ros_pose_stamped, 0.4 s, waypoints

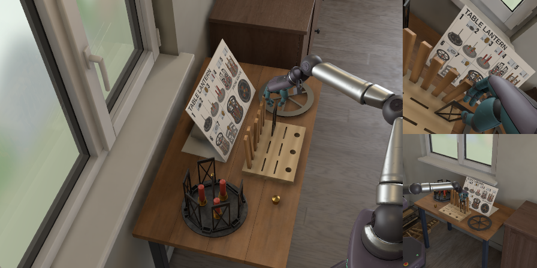R 493 -501 190, 0 0 -100, 100 -2 0, 16, tips 15 31 124, 24 62 125, 6 62 125, -9 40 66, -21 39 59. Base. Camera 315 852 1631, 22 -60 -77, -96 -28 -5
pose: {position: {x: 0.4926, y: -0.5010, z: 0.1901}, orientation: {x: -0.714, y: -0.701, z: 0.000, w: 0.002}}
gripper: {position: 0.0161}
thumb: {thumb_x: 0.0152, thumb_y: 0.0309, thumb_z: 0.1241}
index: {index_x: 0.0239, index_y: 0.0619, index_z: 0.1251}
middle: {middle_x: 0.0061, middle_y: 0.0621, middle_z: 0.1252}
ring: {ring_x: -0.0094, ring_y: 0.0399, ring_z: 0.0656}
little: {little_x: -0.0214, little_y: 0.0391, little_z: 0.0592}
base: {forward: 0.0000, left: 0.0000, turn_left: 0.000}

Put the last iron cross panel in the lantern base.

pose: {position: {x: 0.4934, y: -0.5017, z: 0.1742}, orientation: {x: -0.715, y: -0.699, z: 0.000, w: 0.002}}
gripper: {position: 0.0043}
thumb: {thumb_x: 0.0153, thumb_y: 0.0362, thumb_z: 0.1240}
index: {index_x: 0.0239, index_y: 0.0555, index_z: 0.1251}
middle: {middle_x: 0.0061, middle_y: 0.0541, middle_z: 0.1252}
ring: {ring_x: -0.0094, ring_y: 0.0399, ring_z: 0.0657}
little: {little_x: -0.0210, little_y: 0.0391, little_z: 0.0584}
base: {forward: 0.0002, left: -0.0002, turn_left: 0.000}
